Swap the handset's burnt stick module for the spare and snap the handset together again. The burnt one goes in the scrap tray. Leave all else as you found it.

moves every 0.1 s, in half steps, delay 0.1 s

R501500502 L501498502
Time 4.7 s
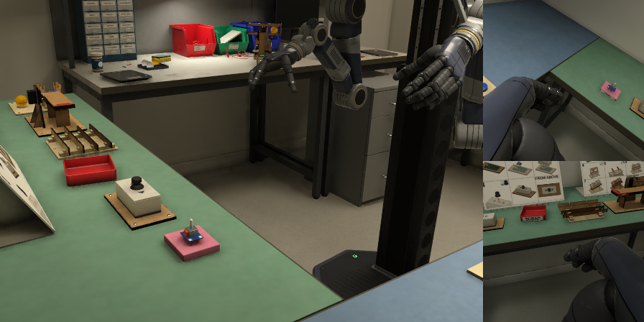C521 R523572585492575435401487496096t515488623i521606624m504606625r487607622l472604602e594593656 L580548480421560514511491599096t515512623i521394624m504394625r487393622l472396602e642585528

Lm500502500
Li498500500m500519499r500511501l500502501
Li496500500m500544485r500542494l502524507
Li495500500m502556462r502564467l506554496
Lm502542456r503552448l507562468
Li498500500m502519468r502525456l504539454
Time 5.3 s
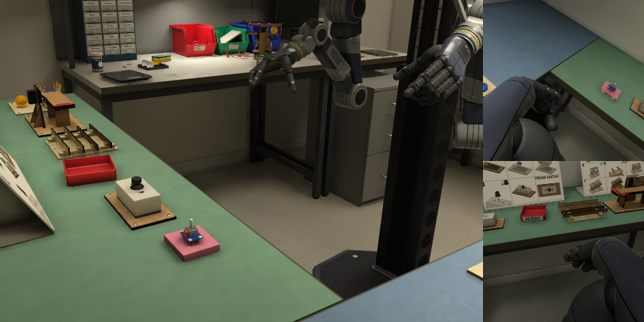C521 R523572585492576435401487496096t515488623i521606624m504606625r487607622l472604602e594593656 L580548480421560514511491599073t515512623i516395624m505452592r489457592l477449598e642585528

Ll502512462
Lm500501494r500500495l500500484
Lm500500495r500499495l501500495
B502500499
B509500498
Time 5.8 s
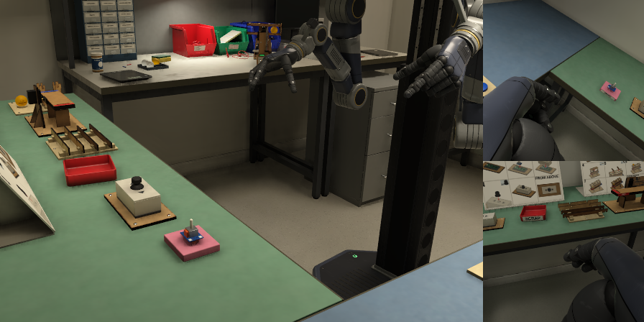C521 R522572585492575435401487496096t515488623i521606624m504606625r487607622l472604602e594593656 L580548480421560514511491599072t515512623i516395624m506457575r490460567l479462561e642585528

Ll500499499 B518501497
B527502495
B535502493
B542502491
R498500499 B548502490
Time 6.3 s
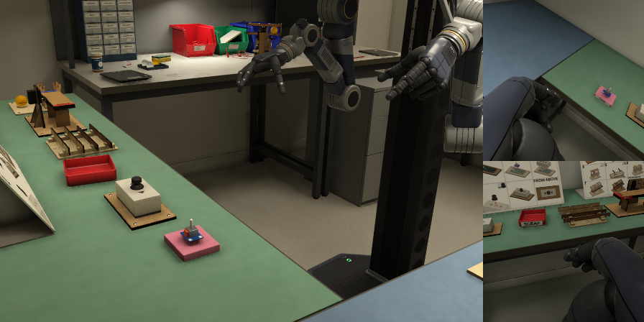C521 R510572576491575435401486498096t515488623i521606624m504606625r487607622l472604602e583593646 L565548471422560516513491599072t515512623i516395624m506457574r490460566l479461560e628585517

B553502489
B556502489
B558503488
B560503488
B560503488
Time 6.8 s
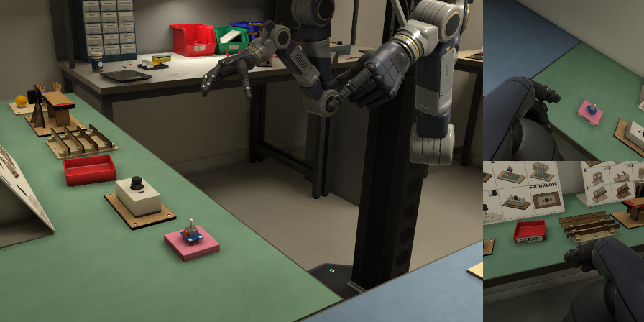C521 R485572561488576436401487503096t515488623i521606624m504606625r487607622l472604602e561593627 L535548453422560520518491598072t515512623i516395624m506457574r490460566l479461560e601585496

B558502488
B555502488
B551502489
B546503491
B540502492
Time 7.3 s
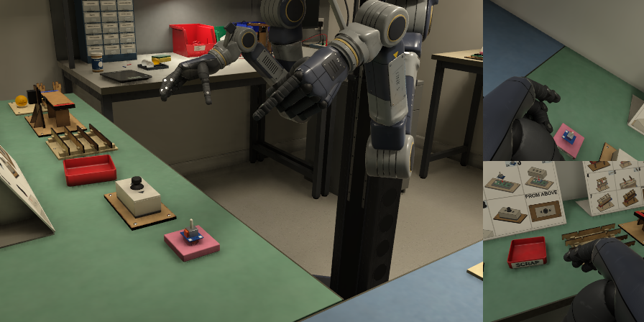C521 R460572548485576436401487507096t515488623i521606624m504606625r487607622l472604602e540593610 L506548438423560523522491597072t515512623i516395624m506457574r490460566l479461560e574585478

B532502494
B524501495
B515501497
hold
hold
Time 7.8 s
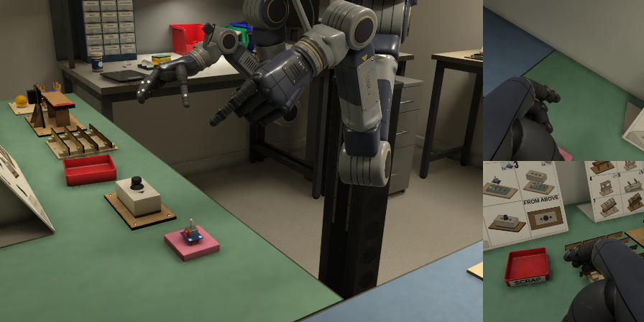C521 R451572542484576436401487508096t515488623i521606624m504606625r487607622l472604602e531593604 L494548432424560524523491597072t515512623i516395624m506457574r490460566l479461560e563585471

hold
hold
hold
hold
hold
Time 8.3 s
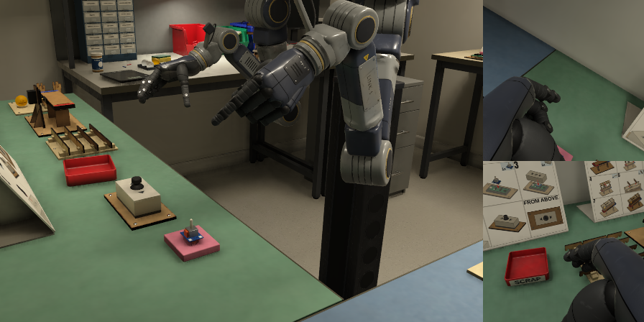C521 R451572543484576436401487508096t515488623i521606624m504606625r487607622l472604602e531593604 L495548432424560524523491597072t515512623i516395624m506457574r490460566l479461560e563585472

hold
hold
hold
R482508468500486500500t500503501i500497501m500497500r500497500l500498501 L473524524497506497500t500497501i500503501
R464516434500472500500t500511501i500489501m500488500r500488500l500491504 L444548545493512494500t500489501i500511501
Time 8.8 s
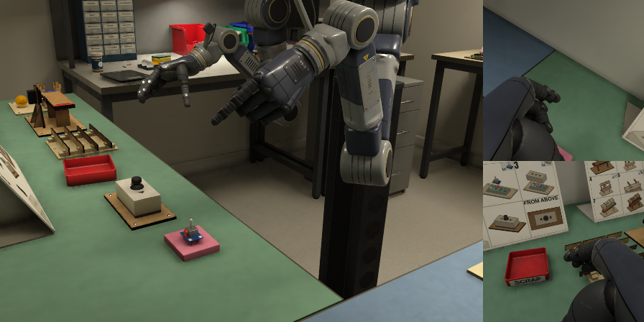C521 R450572540487576436401487504096t515488623i521605624m504606625r487606622l472604603e528594602 L493550434425561525525492596071t515512623i516395624m506457574r490460566l479461560e563586473

R457518422500466500500t500512501i500489501m500488500r500488500 L432558552492516492500t500489501
R459518423500466500500t500512500i500488500m500488500r500489500 L434558553489516493500t500488500i500513500
R461516423500466500500t500505501i500499500m500499500l501496502 L438556554489514493500t500489500i500513500
R461516423500466500500t501524500i500488501m500493500r500495500l501495503 L440556552491514494500t500487500i500514500
R459516423500466500500t500505500i500499500m500499500 L440556552491516494500t500486500i500513500
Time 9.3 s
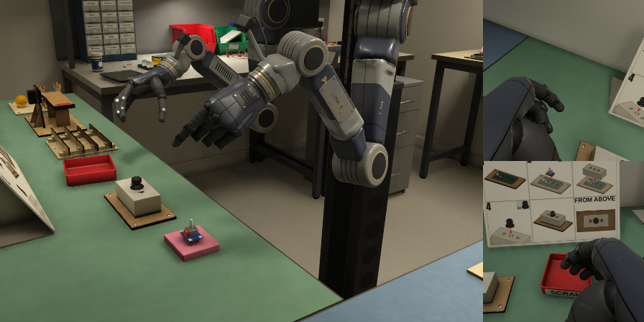C521 R439578518509576436405487472071t515506625i521591626m504593625r488591622l472594607e509594590 L475566448433568530538497592042t515493624i516416625m506457574r490460566l479461560e563591484

R459516423500466500500t501522498i500488500m500493500 L439556550491514494500t500488500i500512500
R459518423500468500500t500491499i500502499m500499500 L442554545493510494500t500490500i500511500
R461516428500470500500m500499500 L450552538497508497500t500491500i500504500
R477508454498480501500 L457546530498504499500t500497500
L463540523t501490498i501513497m500500499r500500498l500500499
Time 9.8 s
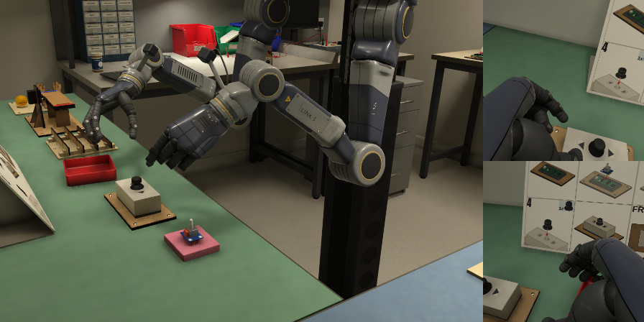C521 R430582499527576441416488447066t515508624i521588625m504588625r488589622l473589609e492589580 L460581459440573532547500588020t515478624i516428625m506457574r490460566l479461560e563592488

L481524516t500499500i499502500m500500501r500500499l501500500
R503498503500502500500 Lt501487497i501511497m500500499r500500499l500500499
Lt502474491i503521492m500500497r500500497l500500498
L500498500t499502501i499496501m500499500r500500501l500500501
L498502501t499511503m500500502
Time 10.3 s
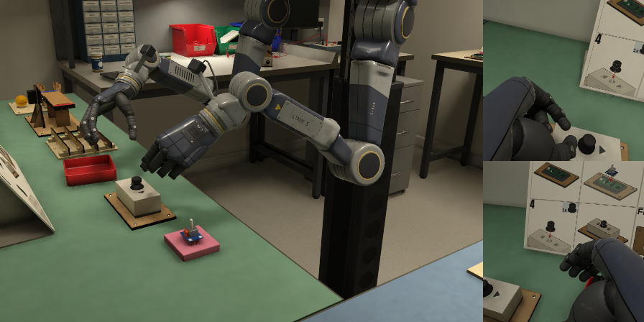C521 R430582499526576441416488447067t515506624i521588625m504588625r488589622l473589609e492589581 L457585461439573532547500588000t516459620i517446621m506457572r490460564l478461558e563592489

L489514510m500500502
L478526519m500500501
L476528520
L479524517
L482522512
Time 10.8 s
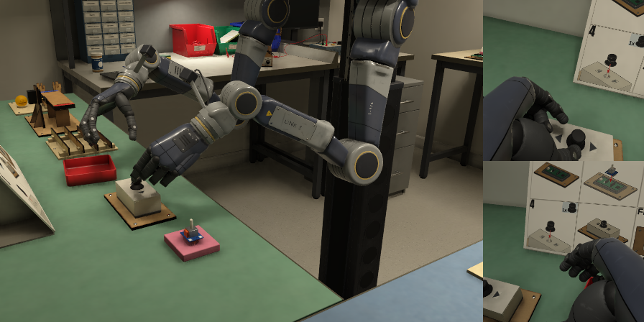C521 R430582499526576440416488447067t515506624i521588625m504588625r488589622l473589609e492589580 L451591464439573532547500588017t515476624i515431625m506456574r490460566l479461560e562592490

L485518510
L492510506
hold
L502498501
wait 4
L502496501
hold
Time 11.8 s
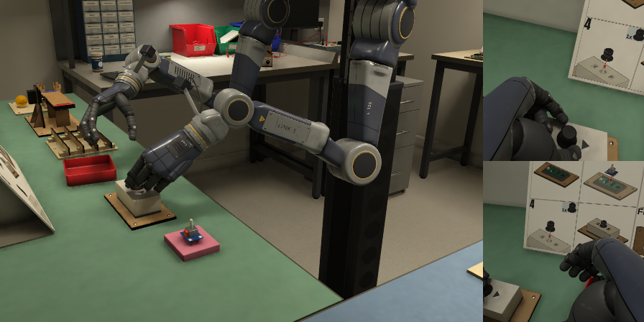C521 R430582499526576441416488447067t515506624i521588625m504588625r488589622l473589609e492589581 L449593466439573532547500588017t515476624i515431625m506456574r490460566l479461560e561592490

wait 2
Lt500494500i500505500
hold
Li500505500
Lt500495500i500505500
Lt500499500i500502500
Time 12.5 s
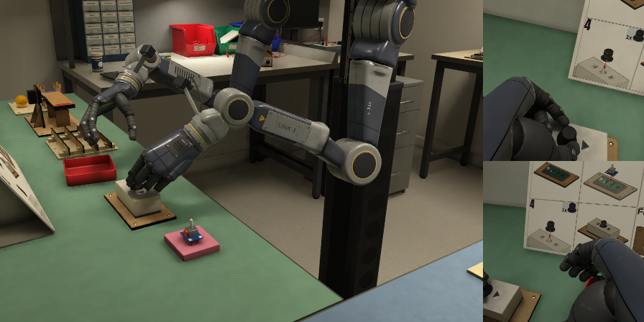C521 R430582499526576441416488447067t515506624i521588625m504588625r488589622l473589609e492589581 L449593466439573532547500588009t515470624i515436625m506456574r490460566l479461560e561592490

Lt500494498i501506498m500500499r500500499l500500499
Lt501490497i502510497m500500497r500500497l501500497
Lt501488496i502512496
L502496501m500500497r500500497
L504488501t501488497m500500497r500500497l501500497
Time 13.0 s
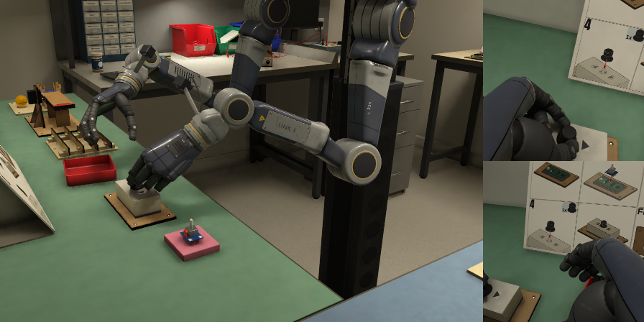C521 R430582499526576441416488447067t515506624i521588625m504588625r488589622l473589609e492589581 L449593466439573532547500588006t515468624i516438625m506456572r490460564l479461557e561592490

L502482501m500500497
L501482502m500500497r500500497
R509502490t500498500i500501500m500501500l499502499 L513482499m500500497r500500497l500500498
R519506474 L531480494
R527510462 L555486488m500500497r500499497l500500498
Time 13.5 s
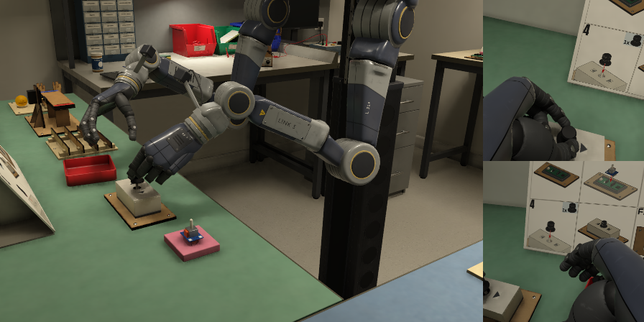C521 R431582497526576441416488447069t515505624i521589625m504589625r488589622l473589609e493589580 L451589465439573532547500589006t515468624i516438625m506456567r490460560l479461554e562592490

R528510456r500501500 L579500482
R528508458 L589518478m500500497l500499498
R528508458 L584536479
R528510458 L569550483m500499498r500499499
R527510460 L551558489
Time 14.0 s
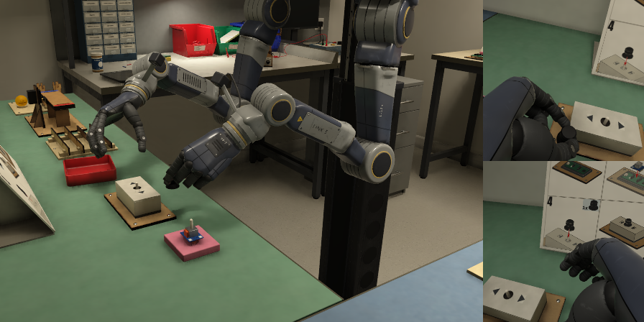C521 R438585485526576441416488447070t515504624i521589625m504589625r488590622l473588610e495589578 L472593460439573532546500589006t515468624i516438625m507456564r490459557l478460551e575595505

R527510460 L533554494r500499499l500499500
R527510460 L515542498
R521508468 L506526500
R510504486 Lt501488496r499499499
hold
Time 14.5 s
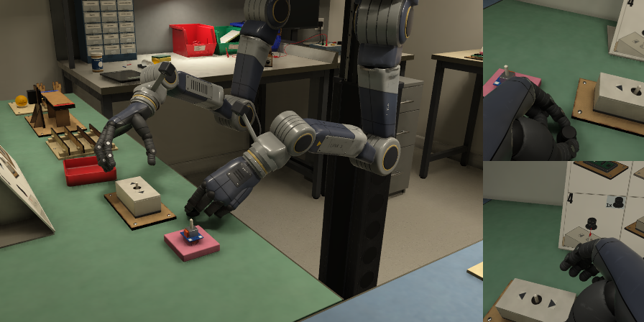C521 R444588475526576441416488447070t515504624i521589625m504589625r488590622l473588610e496589575 L478605458439573532547500588006t515468624i516438625m506455563r490458556l478459551e579595512

R501498502
hold
R501498502500498500500
R502500499 Lt501491498i501508498
R509512484 Lt500497499i500503499
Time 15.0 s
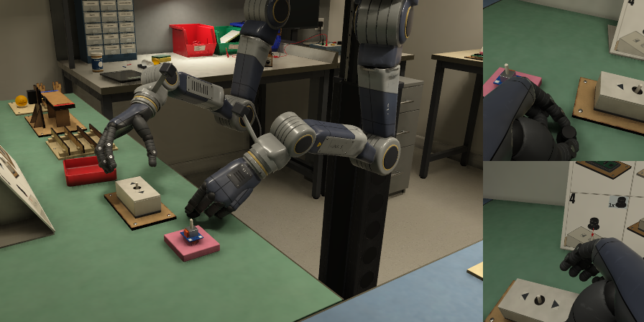C521 R444588475527576441416488446070t515504624i521589625m504589625r488590622l473588610e495589575 L478604458439573532547500589006t516468624i516438625m506455563r490457556l478459551e579595512

R517522467 L502498501t500501500i500499500
R517526467 Lt500502500i500498500
R513526475 Lt500503500i500497500
R508526486 L501498502t500504500i500496500
R503526495 L501494502t500505500i500496500m500501505r500500503l500501502
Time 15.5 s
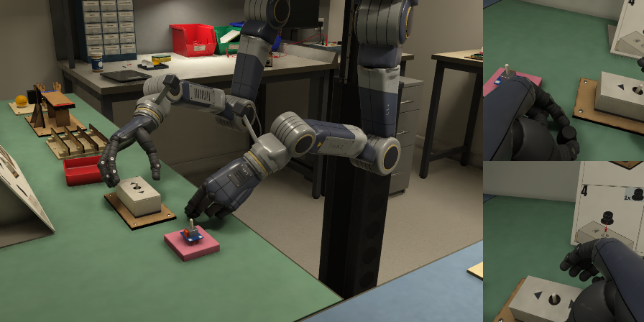C521 R448595468527576441417488446070t515504624i521589625m504589625r488590622l473588610e496589573 L478604458439573532547500589011t515471624i516435625m506455563r490457556l478459551e579595512

R501528502 L501468502m500501506r500501504l501502505
R501526502 L499446502m500500506r500502507l500501504
R501516502l500503499 L499458502i500499500m500500506r500501504
Rl500504499 Lm500500502r500499503l500500502
Rl499505499 Lm500500502r500500502
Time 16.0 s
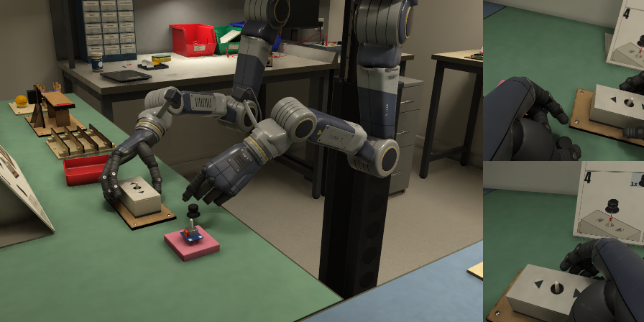C521 R448601467527576441417488446070t515504624i521589625m504589625r488590622l473588609e497589575 L478597458439573532546500589017t515475624i516431625m507456571r490459562l478460556e577595509

Rl499503499 Lm500500502
Lm500500503r500500502l501500502
Lr500500502
R501498502
R501496502 Lr500501501l500500501
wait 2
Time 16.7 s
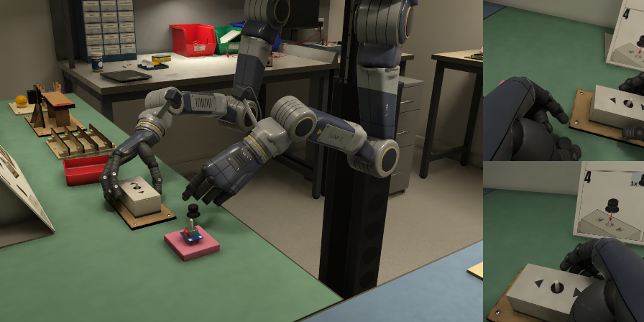C521 R448601467527576441416488446070t515504624i521589625m504589625r488590622l473590609e497589575 L478597458439573532547500589017t515475624i516431625m507456574r490459566l478460559e577595509

hold
Rt500509500i500491500m500492500r500492500l500492500
Rt500513500i500488500m500488500r500488500l500488500
Rt500512500i500488500m500488500r500488500l500489500
Rt500506500i500497500m500493500r500493500l500496500
Rt500512498i500493499m500499499
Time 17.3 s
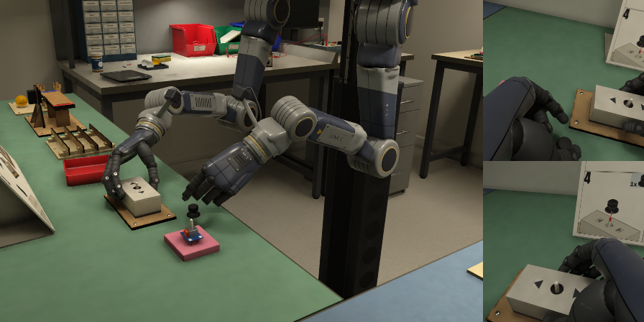C521 R448600467527576441416488446051t515514624i521580625m504579626r487578622l473579609e497589574 L478597458439573532547500588017t515475624i516431625m507456574r490460566l478460559e577595509

Rt502534492i499482497m500494498r500496499
Rt505551480i499472493m500488496r500493499
Rt505550479i499471492m500486496r500492499
R501496502t506552477i500466491m501482496l500496500 L497494497500504500500
R499488502l500497500 L489488487500514500500
R499482502 L483482477498520499500
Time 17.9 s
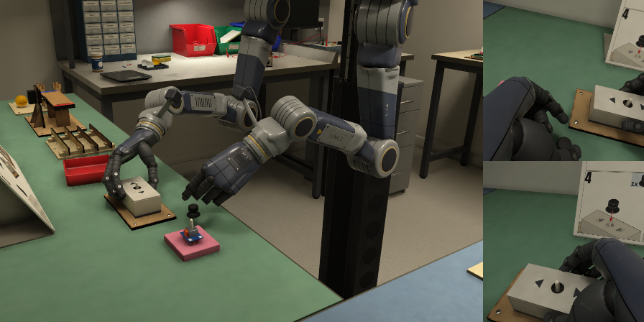C521 R448600468527576441417488446048t516517624i521580625m504579625r487578622l473578609e497589574 L477596458440573534549500587017t515475624i516431625m507456574r490460566l478460559e575595506

R501478502t504547481i499469492m500484496 L483480477498522499500
R501470502t502542485i498474494m500487497 L485480477499524498500e474492435
R501448502t500536488i498478495m500489497r501494499 L483480477499524498500
R502436509t500532491i499480497m500490498r501495499 L483480479500522500500
R501442521t499529492i500482497m500491498 L482480481500522500500
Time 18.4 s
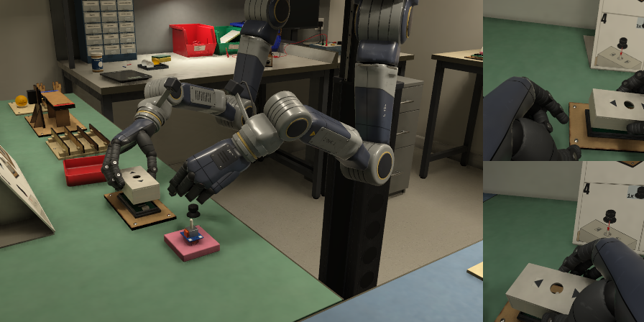C521 R448591468527576441416488446048t517516625i520579625m504578625r487577622l473577609e495588572 L472591451450574545567500574017t515475624i516431625m507456574r490460566l478460559e568593489

R500458548t499528493r500496499 L479484486498520499500
R501476575t499529493i500481497 L474488497498518499500
R502490594t500535490i500479496m501490498 L468496512500514500500
R502496602t501539488i500477495m501489497r501495499 L465502522500510500500
R501498604t502542486i500476495 L462506525500510500500
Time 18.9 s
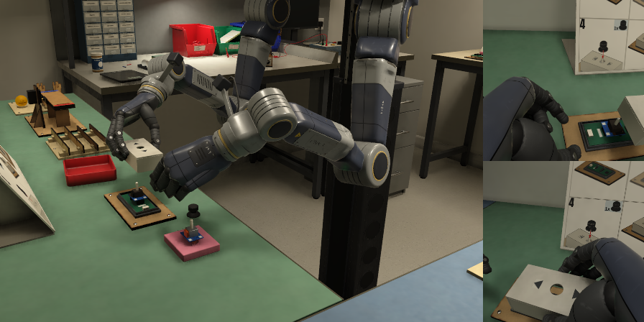C521 R448583485526576441416488447048t516515624i521579625m504578625r487577621l473577609e500592581 L465589450459574553578500562017t515475624i516431625m507456574r490460566l478460559e562589480

R501500604m500488497 L460506526500510500500
R502500602r500495499 L460506526499510502500
R502500602 L462506525499508502500
R502498602 L471506521500506500500
R501498604t501540487i499477495m500489497
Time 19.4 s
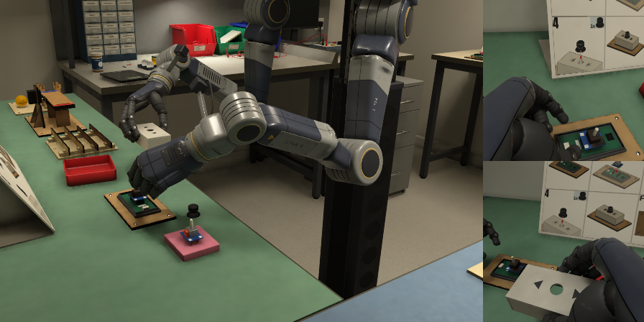C521 R448583513526576441416487447048t516515624i522579625m504578625r488577621l473577609e510595591 L454591457463574556584500555017t515475624i516431625m507456574r490460566l478460559e557587477

R501498604t501539488i499478495
R502498602 L502498501
R502500579t501538489m501490498
R500500537
R500500508t501537489i500479496
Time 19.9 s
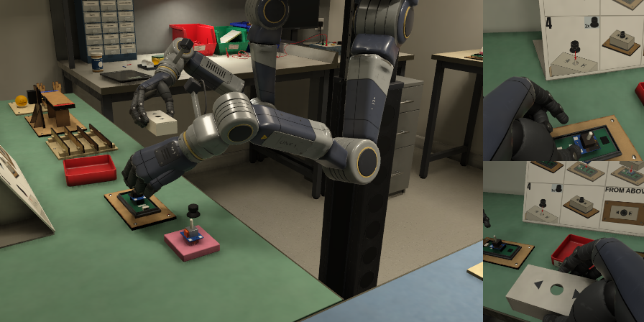C521 R448582537526576440416487447048t515515624i521578625m504578625r488577621l473577609e515595594 L453591458464574556584500554017t515475624i516431625m507456574r490460566l478460559e557586477

Rr500496500
hold
hold
L494514515
L486528527500502500500
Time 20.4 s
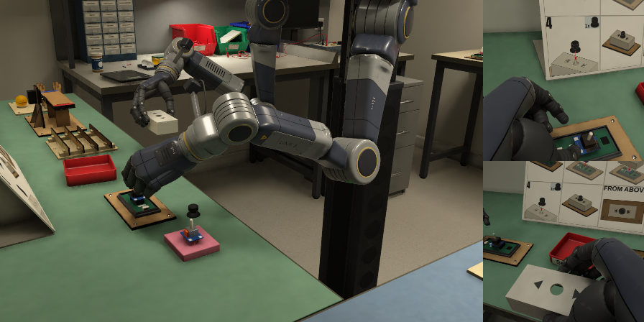C521 R448582537527576441416488446048t515515624i521579625m504578625r487577622l473577609e515595594 L453592459464574556584500554017t515475624i516431625m507456574r490460566l478460559e557587477

L484532529
L486526523
L488522520
L493518517
L497510512
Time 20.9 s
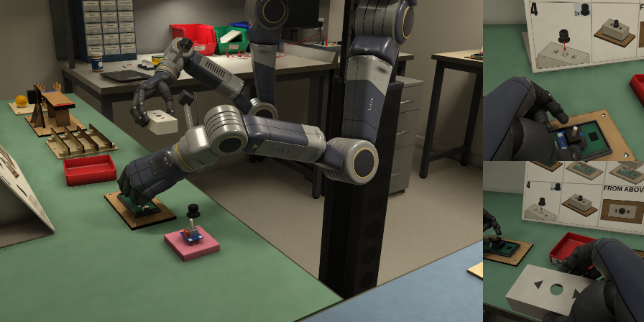C521 R448583537527576441416488446048t515515624i521579625m504578625r487577622l473577609e515595594 L449599464465574557585500553017t515475624i516431625m507456574r490460566l478460559e557588481

hold
hold
hold
Lt500492500i500507500
Lt500489500i500510500
Lt500490500i500511500
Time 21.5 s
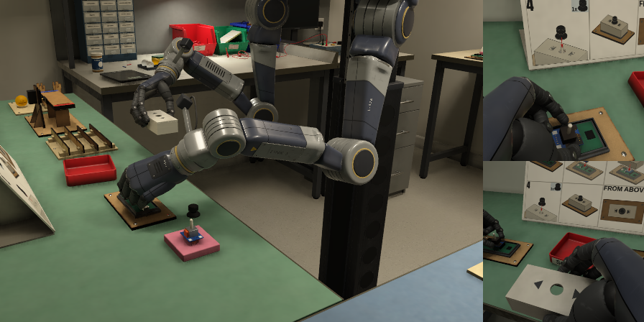C521 R448583537527576441416488446048t515515624i521579625m504578625r487577622l473577609e515595594 L449600465464574557585500553009t515470624i516436625m507456574r490460566l478460559e557588481

L502498501t500497499i500503499
Lt501489495i502511495m500500498r500500497l501500498
Lt502480492i504520492m500500497
Lt502479492i504521492r500500497l501499497
Li503521492m500500497r500500497
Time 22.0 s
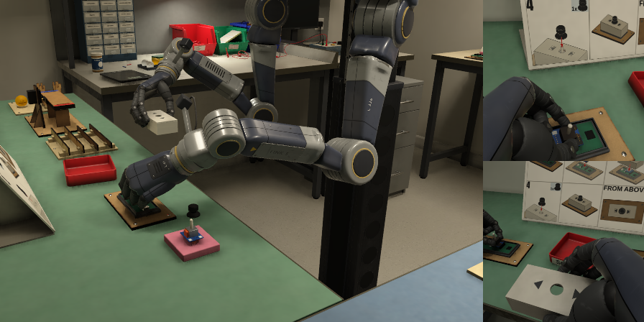C521 R447583537527576441416488446048t515515624i521579625m504578625r487577622l473577609e515595594 L449600465464574557585500553006t515467623i517438625m507456571r490460563l479460556e557588481

L502494501t502479493m500500497l501500498
L502490501m500500497r500500497l500500498
L502486501t503479492i504521492m500500497l500500498
L502482499m500500497r500499497l500500498
L502480499
L502486501m500500497r500499497l500499498
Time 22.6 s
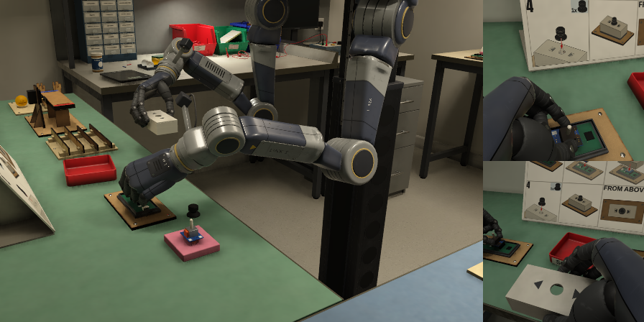C521 R448582537527576441416488446048t515515624i521579625m504578625r487577622l473577609e515595594 L448597465464574557584500553005t515467624i517438625m507456566r490459559l479460553e556588480

Ri499479496m500490498r501495499l501499500 L498482506
L493466511498500499500
L480464528m500499498r500499499l500499499
L459476551497500497500e472486488
L442490571495500497500
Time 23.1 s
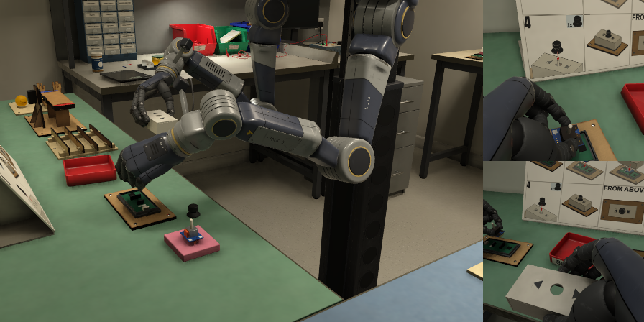C521 R448583537527576441416488446048t515515624i521579625m504578625r488577622l473577609e515595594 L445591469464575556584500554006t515467624i517437625m507455563r490458556l478458551e552586478

L433496579495500497500
L430500583494500498500
L430500585494500498500
L432500585495500497500
L432500583495498497500
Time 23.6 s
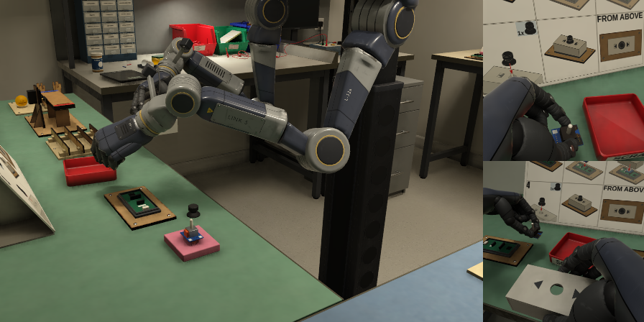C521 R447583537527576441416488446048t515515624i521579625m504578625r488577622l473577609e515595594 L426591491467579552585500553006t515467624i517437625m507455562r490458556l478458551e536579480

L432500583494498498500
L432500583494500498500
L448500563494500498500e447460521
L478498529
hold
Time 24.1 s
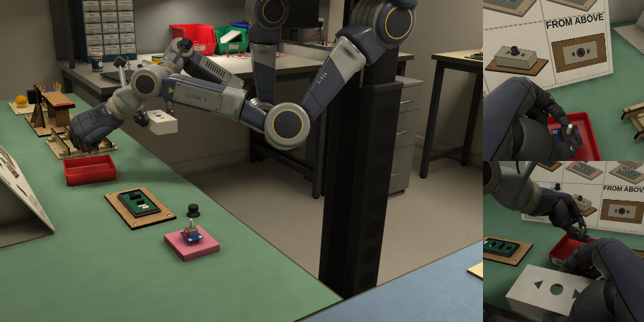C521 R447583538527576441416488446048t515515624i521579625m504578625r488577622l473577609e515595594 L409591511470582548585500553006t515467624i517437625m507455562r490458556l478458551e522570486

R504498499
hold
Lt504479492r500499499
L500504500
L500528500
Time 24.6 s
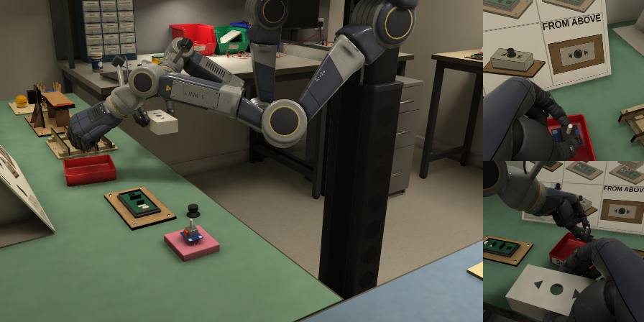C521 R448583538527576441416488446048t515515624i521579625m504578625r488577622l473577609e515595594 L409591511469582548585500553006t516467624i517437625m507455562r490457556l478458551e522570486

L502550499502500501500
L504550499
L504536501t502484494i501516494
L504518501t501495499i500506499
Lt500501500i500499500
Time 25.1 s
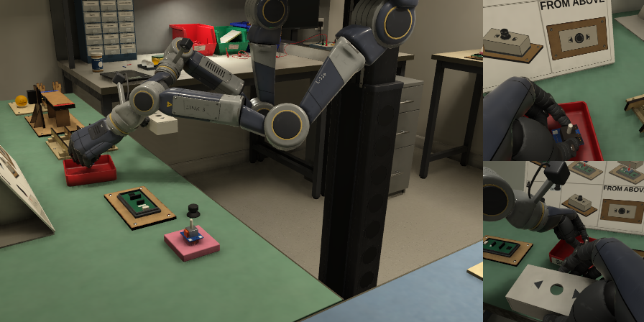C521 R447583538527576441416488446048t515515624i521579625m504578625r488577622l473577609e515595594 L409602511469582549585500553006t516467624i516437625m507455562r490457556l478458551e524573488

Lt500502500i501498500
Rr500495499l499500500 Lt500503500i501497500
Lt500503500i501497500
hold
Lt499504500i499499500m500501505r500501502l500500502
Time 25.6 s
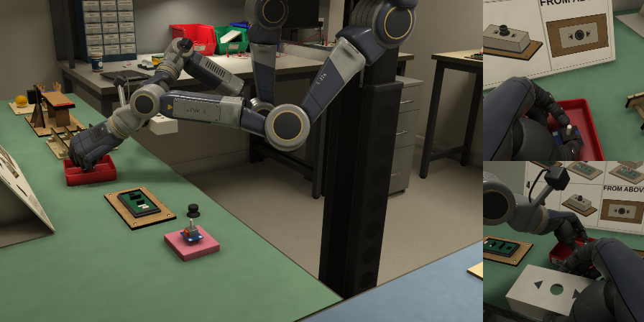C521 R447583538527576441416488446048t515515624i521579625m504578625r488577622l472577609e515595594 L409602511469582549585500553012t516471624i517433625m507455562r490457556l478458551e525573488

Lt499504500i499499500m500501506r500502506l501502505
Lm500500506r500501504l501503505
Li499498500m499500506r500501507l501502505
Lm499500505l500500503
Lm500501504r500501505l500500502
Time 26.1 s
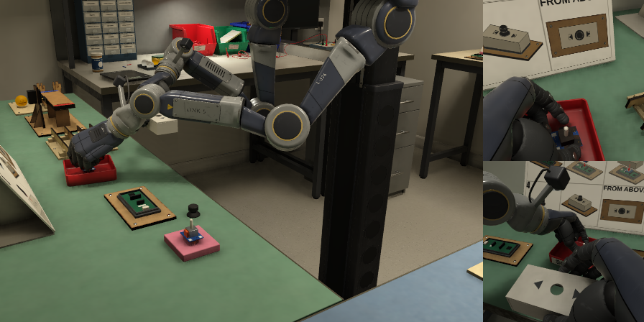C521 R447583538527576441416488446048t515515624i521579625m504578625r488577622l472577609e515595594 L409602511469582549585500553017t515475624i516431625m506456571r490459562l479461557e524573488

L502494501m500500502l500500502
L502462501m500500502
Rt502537489l501499500 L505430497
L514428485
L527444468
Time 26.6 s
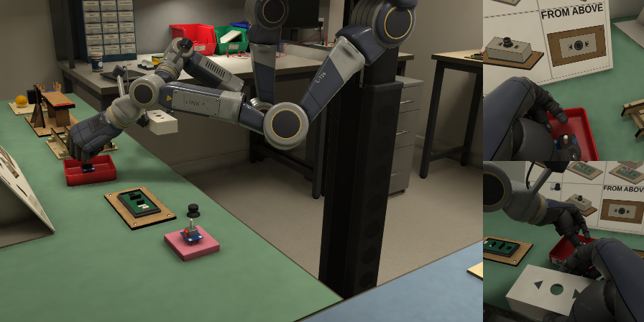C521 R447583538527576441416488446048t515515624i521579625m504578625r488577622l473577609e515595594 L409592510469582549584500554017t515475624i515430625m506456574r490460566l478461559e523571486

L548468445502500501500
L563490426504500501500
L572500418504500501500e561532467
R500498494 L572500416503500503500
R487498470 L572502416
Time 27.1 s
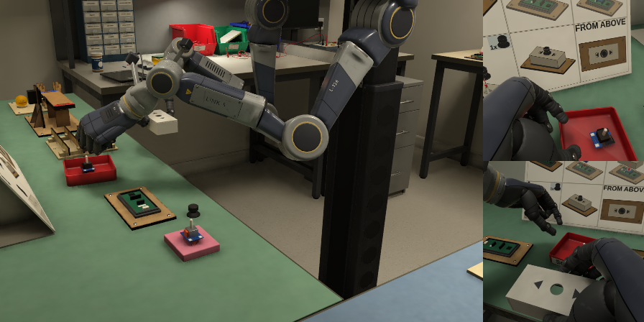C521 R447583537527576441416488446048t515515624i521579625m504578625r488577622l473577609e515595594 L424587493468580550584500554017t515475624i515430625m506456574r490460566l478461559e537579478

R473500445 L572502418504502501500
R466500433 L570502417504502501500
R465500430 L570502415
R465498430 L572502416502500501500
R467498431 L572500418504500501500
